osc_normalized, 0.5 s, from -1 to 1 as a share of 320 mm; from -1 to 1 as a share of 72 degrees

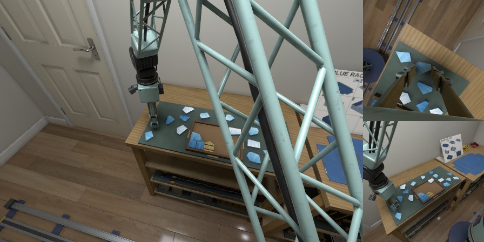R 593 512 55, 0 0 -100, 92 39 0, 56. Camera 58 230 674, 66 17 -73, 25 -97 0

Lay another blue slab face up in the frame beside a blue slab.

[-0.021, -0.245, 0.086, 0.001, 0.002, 0.045, 0.43]
